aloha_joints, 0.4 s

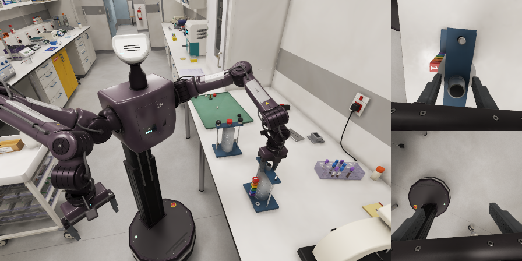R joints 15 133 -9 131 -66 37 130, 324 -378 314, 0 0 -100, 0 -100 0, 110. L joints 116 36 -128 79 -73 25 -85, 568 281 213, -1 0 -100, 57 82 0, 52. Torso joints 861. Base. Camera 778 -406 901, -56 58 -59, 72 69 -1
[2.029, 0.630, -2.234, 1.381, -1.271, 0.428, -1.488, 0.47, 0.265, 2.329, -0.152, 2.290, -1.155, 0.643, 2.265, 1.00, 0.861, 0.000, 0.000, 0.000]

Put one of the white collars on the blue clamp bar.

[2.061, 0.632, -2.229, 1.381, -1.302, 0.447, -1.501, 0.47, 0.267, 2.329, -0.153, 2.291, -1.155, 0.643, 2.265, 1.00, 0.861, 0.000, 0.000, 0.000]
